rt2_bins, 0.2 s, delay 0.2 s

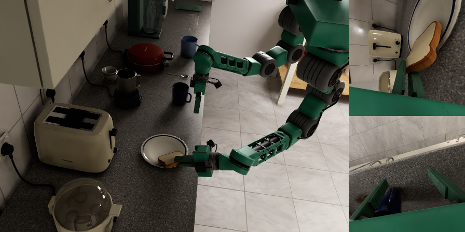R 399 55 973, 0 0 -100, 0 100 0, 104. L 461 439 973, 93 -15 -33, -31 12 -94, 8. Base. Camera 433 1277 1841, 4 -79 -62, -99 -12 8

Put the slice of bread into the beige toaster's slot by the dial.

0 128 128 128 128 128 128 0 129 128 147 154 142 122 234 128 128 128
